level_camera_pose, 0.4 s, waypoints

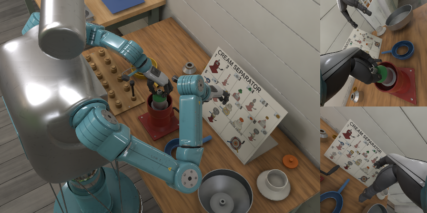R 170 1042 792, 0 100 0, 86 0 51, 96, tips 15 -12 123, 21 106 124, 4 106 125. L -14 1127 926, 2 100 3, -96 1 27, 25, tips 16 -26 124, 22 -65 125, 4 -67 125. Base. Camera 1333, -1 80 61, 100 1 0
R542761448500600500586500551096t500500500i500500500m500500500 L496782482502600503404501527025t500500500i500500500m500500500 B500500500

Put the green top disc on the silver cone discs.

L497782481502600503404501527011t500496499i499502500m500503499
